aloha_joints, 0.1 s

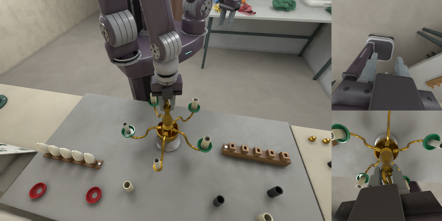R joints -4 3 32 125 -1 20 38, 310 -172 259, 0 0 -100, -55 -83 1, 27. L joints 87 -19 37 124 0 38 0, 72 412 330, 0 0 -100, 100 -5 0, 42. Torso joints 830. Base. Camera 612 -390 670, -53 37 -76, 60 80 -3
[1.514, -0.325, 0.645, 2.169, -0.004, 0.656, 0.007, 0.45, -0.069, 0.050, 0.566, 2.182, -0.009, 0.349, 0.662, 0.29, 0.830, 0.000, 0.000, 0.000]

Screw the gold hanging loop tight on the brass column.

[1.513, -0.325, 0.645, 2.169, -0.004, 0.656, 0.007, 0.45, -0.068, 0.052, 0.568, 2.180, -0.001, 0.348, 1.167, 0.22, 0.830, 0.000, 0.000, 0.000]
